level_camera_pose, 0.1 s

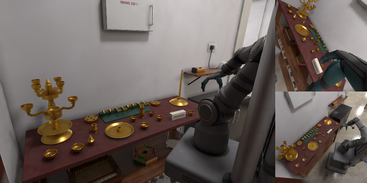R 396 261 806, 0 100 0, -82 0 57, 71, tips 13 -3 105, 20 78 105, 5 82 105. Base. Camera 523, 0 32 95, 100 -1 0
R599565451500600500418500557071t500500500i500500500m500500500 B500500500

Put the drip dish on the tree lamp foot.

R584566458503600501414502551052t500511500i500492500m500489500
